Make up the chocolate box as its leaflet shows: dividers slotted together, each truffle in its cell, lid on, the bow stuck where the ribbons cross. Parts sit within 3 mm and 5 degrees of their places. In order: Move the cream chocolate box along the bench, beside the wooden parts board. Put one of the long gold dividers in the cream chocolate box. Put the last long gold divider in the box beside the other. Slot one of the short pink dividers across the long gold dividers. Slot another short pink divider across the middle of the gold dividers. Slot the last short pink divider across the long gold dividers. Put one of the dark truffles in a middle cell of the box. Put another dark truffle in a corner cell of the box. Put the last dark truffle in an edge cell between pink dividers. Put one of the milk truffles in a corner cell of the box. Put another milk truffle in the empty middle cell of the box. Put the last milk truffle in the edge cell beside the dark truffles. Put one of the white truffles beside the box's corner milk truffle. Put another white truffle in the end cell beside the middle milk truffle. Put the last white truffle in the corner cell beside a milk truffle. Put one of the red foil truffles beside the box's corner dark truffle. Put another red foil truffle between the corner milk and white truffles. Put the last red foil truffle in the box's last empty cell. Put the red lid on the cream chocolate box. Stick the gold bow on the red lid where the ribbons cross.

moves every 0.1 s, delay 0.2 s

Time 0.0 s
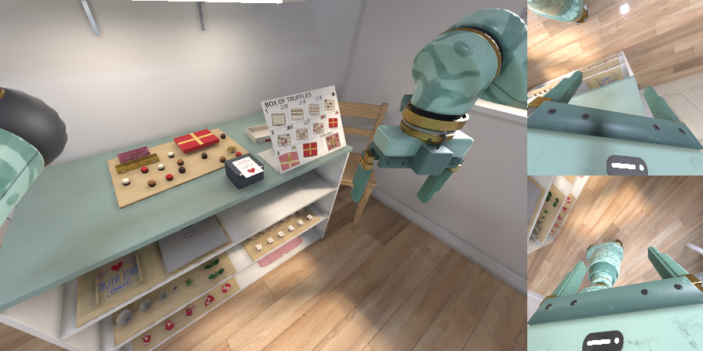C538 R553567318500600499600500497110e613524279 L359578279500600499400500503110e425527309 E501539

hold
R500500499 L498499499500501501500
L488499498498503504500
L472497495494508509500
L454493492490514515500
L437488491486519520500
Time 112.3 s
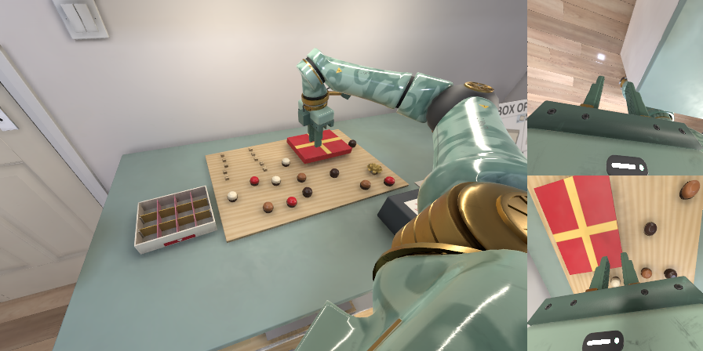C541 R533590386520598509535501406022e582539340 L385589271500600500595500532038e379550201 E454542

R446499466499500500500
R447500466
R447501466
R447500466
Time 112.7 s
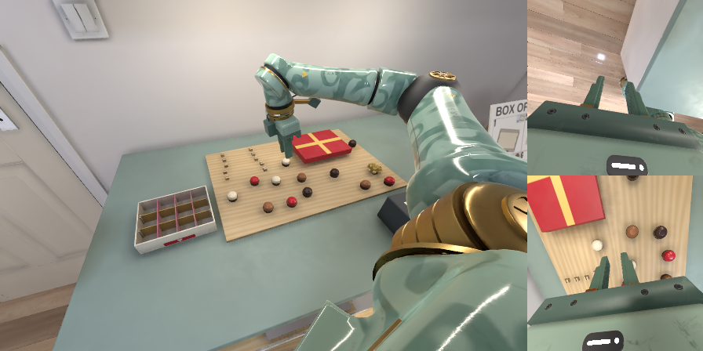C541 R509589372520598508535501406022e568536346 L385589271500600500595500532038e379550201 E454542

R446500466
R446500466
R446500466
R447500466
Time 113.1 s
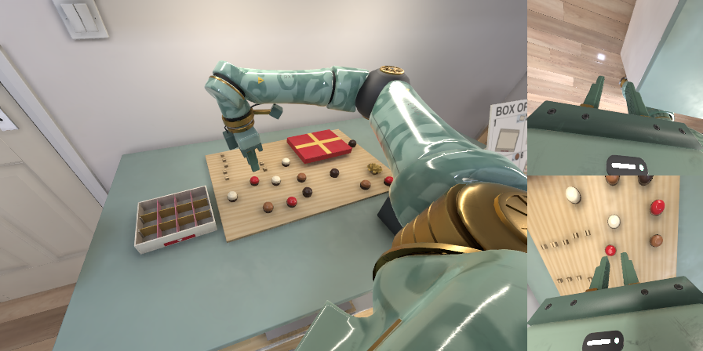C541 R485590358520598508535500406022e547536351 L385589271500600500595500532038e379550201 E454542

R447500466
R448502466
R452506469
R460511475
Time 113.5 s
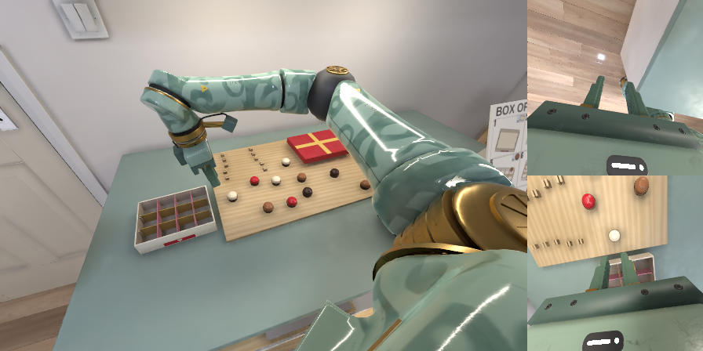C541 R462590344520598508535500406022e523536349 L385589271500600500595500532038e379550201 E454542

R472514482e471514489
R486514490
R495510497
R499505499
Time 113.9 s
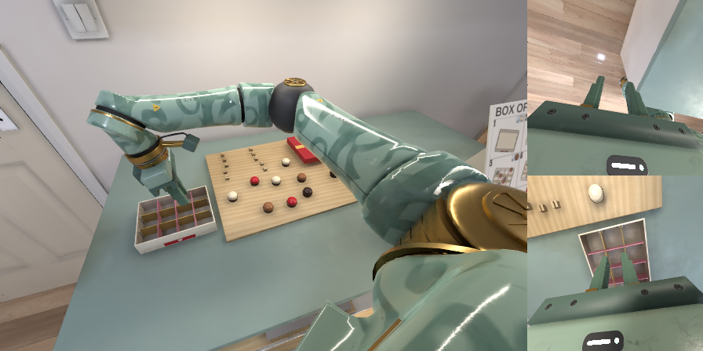C541 R449596337520598508535500406022e510541345 L385589271500600500595500532038e379550201 E454542

hold
hold
hold
hold
R509496505500500500516
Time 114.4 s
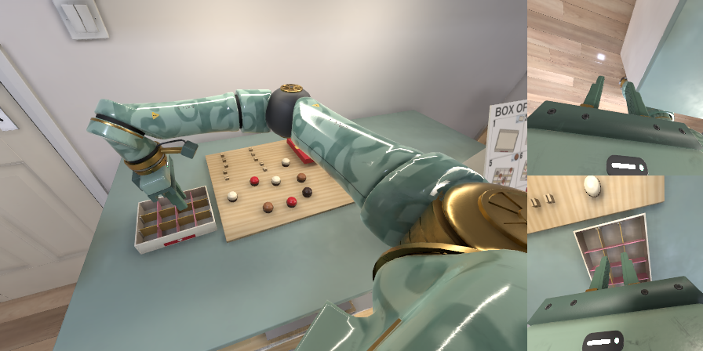C541 R449597336519598508535501406022e510542345 L385589271500600500595500532038e379550201 E454542

R519493511
R534493520
R546495528
R553497532
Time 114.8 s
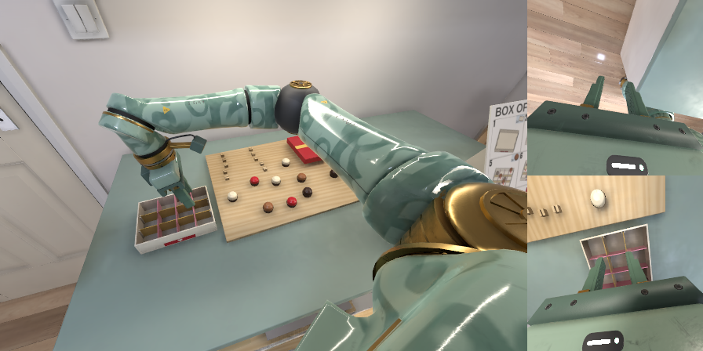C541 R457595341519598508535501406038e518540348 L385589271500600500595500532038e379550201 E454542

R554499533
R554500533
R554500532
R554500533
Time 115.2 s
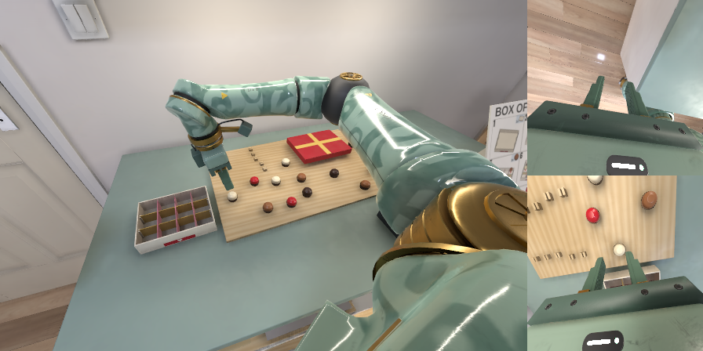C541 R480595355519598508535501406038e542538351 L385589271500600500595500532038e379550201 E454542

R555499533
R553499532
R553500532
R555500533
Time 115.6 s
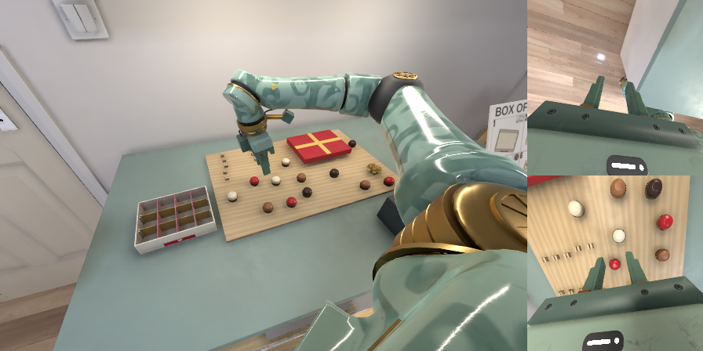C541 R504594369519598507535500406038e564538348 L385589271500600500595500532038e379550201 E454542

R555499534
R553499533
R554500533
R553500532
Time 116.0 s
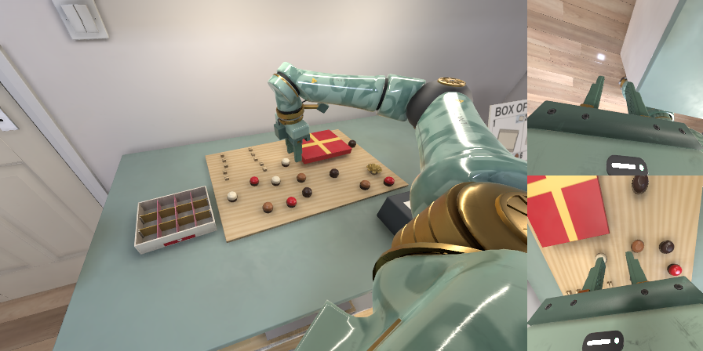C541 R528594383519598507535500406038e579539341 L385589271500600500595500532038e379550201 E454542

R554499533
R554499533
R553500533
R553500532
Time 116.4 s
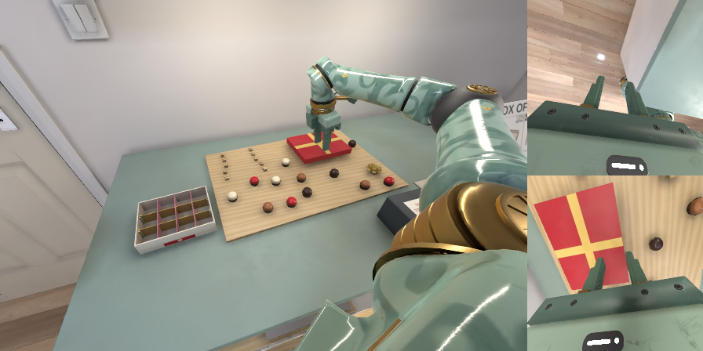C541 R552595397519598507535499406038e586540336 L385589271500600500595500532038e379550201 E454542

R551500532501500500500
R545501528
R537503523
R525505516
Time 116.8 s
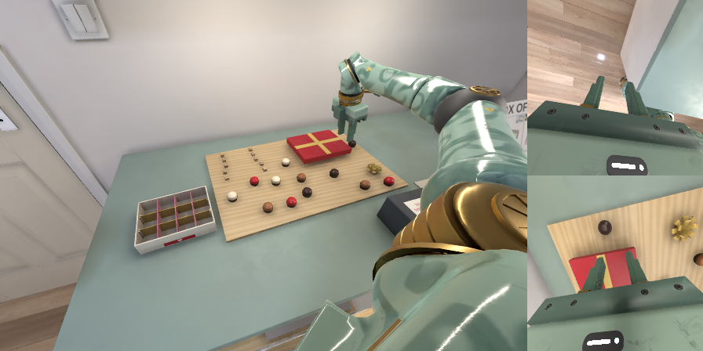C541 R575595410519598506535499406038e585540337 L385589271500600500595500532038e379550201 E454542

R512506509
R504504504
hold
hold
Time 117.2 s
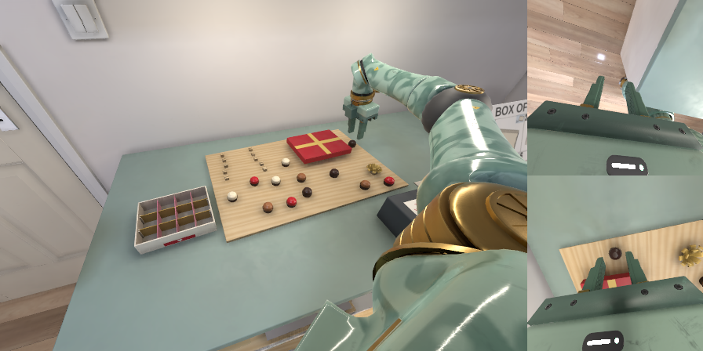C541 R582597415519598507535500406038e582541339 L385589271500600500595500532038e379550201 E454542

hold
hold
R501506501
R502512501
R502514501
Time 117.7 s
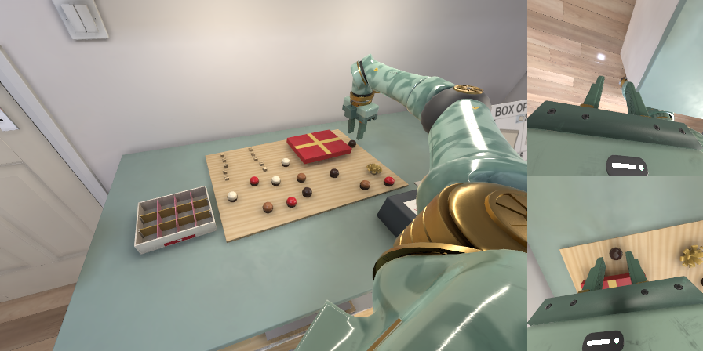C541 R582598415520598507535500406038e582541339 L385589271500600500595500532038e379550201 E454542

R501512500
R501509500
R500506500
hold
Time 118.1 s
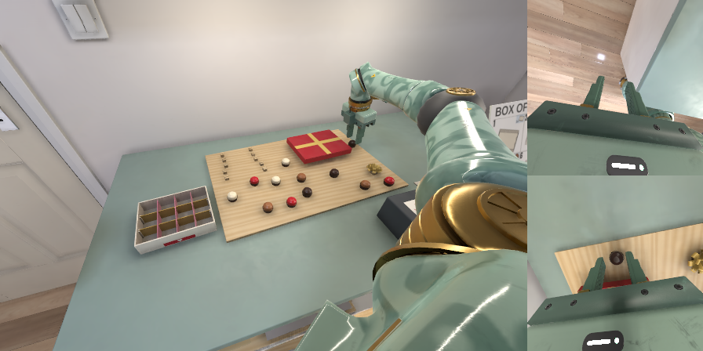C541 R583604415520598507535500406038e581542340 L385589271500600500595500532038e379550201 E454542

R500500499
hold
hold
R501499500501501500484
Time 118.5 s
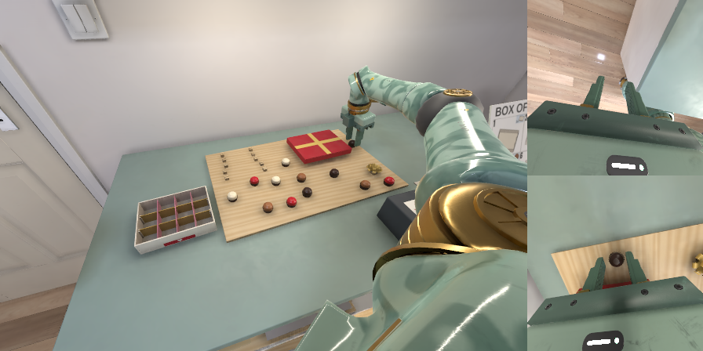C541 R583605415520598507535500406038e581543340 L385589271500600500595500532038e379550201 E454542

hold
R500499499500500500500
hold
R500498500
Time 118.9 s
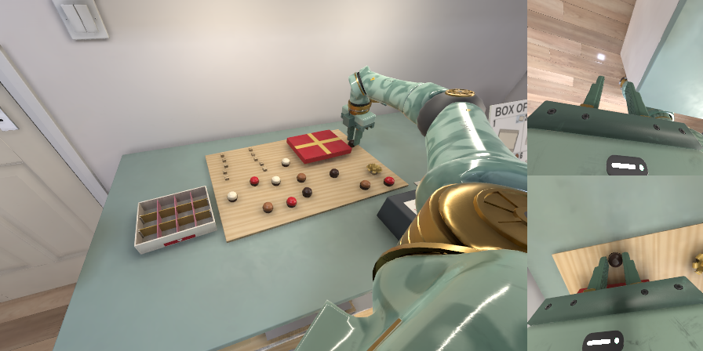C541 R583605415520598508534501406025e582543340 L385589271500600500595500532038e379550201 E454542

R500489500
R498479498
R488473491
R476472484
